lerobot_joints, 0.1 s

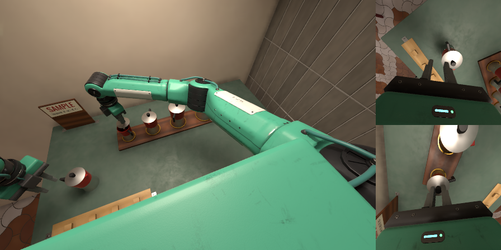R joints 70 -4 -78 64 66 -92 128, 623 125 166, 0 0 -100, -89 -45 0, 16. L joints 66 82 -82 129 -103 80 98, 404 386 191, 1 0 -100, 76 -65 1, 28. Torso joints 789. Base. Camera 123 -23 719, 53 -21 -82, -36 -93 0
{"right_j1.pos": 70.1, "right_j2.pos": -3.7, "right_j3.pos": -78.0, "right_j4.pos": 63.8, "right_j5.pos": 66.2, "right_j6.pos": -92.4, "right_j7.pos": 128.0, "right_grip.pos": 14, "left_j1.pos": 65.8, "left_j2.pos": 81.7, "left_j3.pos": -81.9, "left_j4.pos": 129.3, "left_j5.pos": -103.3, "left_j6.pos": 79.6, "left_j7.pos": 97.7, "left_grip.pos": 25, "t1.pos": 788.8, "forward.pos": 0.0, "left.pos": 0.0, "turn_left.pos": 0.0}

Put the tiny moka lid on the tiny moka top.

{"right_j1.pos": 69.0, "right_j2.pos": -4.8, "right_j3.pos": -78.5, "right_j4.pos": 62.5, "right_j5.pos": 65.3, "right_j6.pos": -91.2, "right_j7.pos": 127.9, "right_grip.pos": 6, "left_j1.pos": 65.8, "left_j2.pos": 81.8, "left_j3.pos": -81.8, "left_j4.pos": 129.3, "left_j5.pos": -103.3, "left_j6.pos": 79.6, "left_j7.pos": 97.7, "left_grip.pos": 25, "t1.pos": 788.6, "forward.pos": 0.2, "left.pos": 0.1, "turn_left.pos": 0.0}
